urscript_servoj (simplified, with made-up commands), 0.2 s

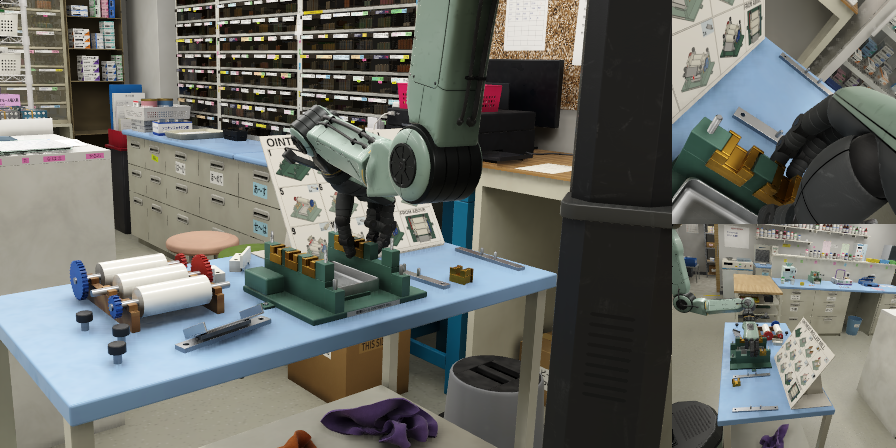R joints 38 1 97 -38 -91 79, 344 -361 79, 0 -3 -100, -49 -87 2, 35, tips 20 29 149, 31 83 150, 8 84 150, -14 50 69. Torso joints 834. Base. Camera -135 867 420, 39 -89 -22, -92 -40 2
servoj([0.6599, 0.0185, 1.6982, -0.6592, -1.5808, 1.3729])
rq_move(178)
set_thumb([0.020, 0.029, 0.149])
set_index([0.031, 0.083, 0.150])
set_middle([0.008, 0.084, 0.150])
set_ring([-0.014, 0.050, 0.069])
set_torso([0.834])
set_base([0.000, 0.000, 0.0000])

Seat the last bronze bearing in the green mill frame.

servoj([0.6599, 0.0186, 1.7023, -0.6593, -1.5839, 1.3704])
rq_move(164)
set_thumb([0.020, 0.026, 0.149])
set_index([0.031, 0.085, 0.150])
set_middle([0.008, 0.086, 0.149])
set_ring([-0.014, 0.049, 0.077])
set_base([0.000, 0.000, 0.0006])
